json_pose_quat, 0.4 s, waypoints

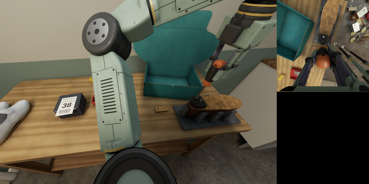R 502 -283 306, 2 -2 -100, -96 -29 -2, 31. Base. Head -4 46. Camera 236 -6 499, 69 -5 -72, -7 -100 0
{"arm": {"position": [0.502, -0.283, 0.306], "rotation": [0.002, 0.803, -0.596, 0.015], "gripper": 0.031}, "base": [0.000, 0.000, 0.000], "head": [-0.068, 0.804]}

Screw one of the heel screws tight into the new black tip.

{"arm": {"position": [0.505, -0.286, 0.305], "rotation": [0.002, 0.802, -0.597, 0.015], "gripper": 0.022}, "head": [-0.071, 0.802]}
